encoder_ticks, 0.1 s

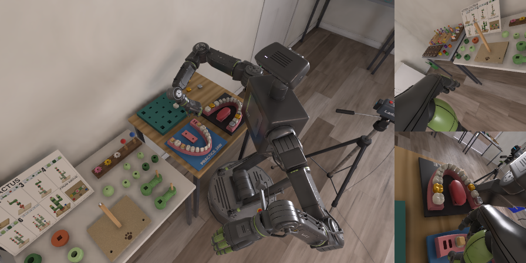R joints 93 51 -107 105 119 -97 -125, 331 -244 96, 0 0 -100, -100 5 0, 28, tips 15 17 124, 15 76 125, 6 44 74, -10 42 64, -22 39 58. L joints -24 78 69 112 87 -99 10, 334 486 327, 0 0 -100, -100 0 0, 96, tips 15 12 123, 21 -106 124, 4 -106 125, -13 -107 122, -28 -104 102. Torso joints 402. Base. Camera 487 647 1124, -12 -59 -80, -98 18 1
3106,2631,834,3247,3400,948,625,28,15,17,124,15,76,125,6,44,74,-10,42,64,-22,39,58,1774,2935,2837,3319,3043,918,2167,96,15,12,123,21,-106,124,4,-106,125,-13,-107,122,-28,-104,102,402,0,0,2048

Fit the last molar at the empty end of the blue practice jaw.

3094,2689,848,3208,3431,986,701,28,15,17,124,15,76,125,6,44,74,-10,42,65,-21,39,59,1774,2934,2837,3318,3043,918,2167,96,15,12,123,21,-106,124,4,-106,125,-13,-107,122,-28,-104,102,402,0,0,2048
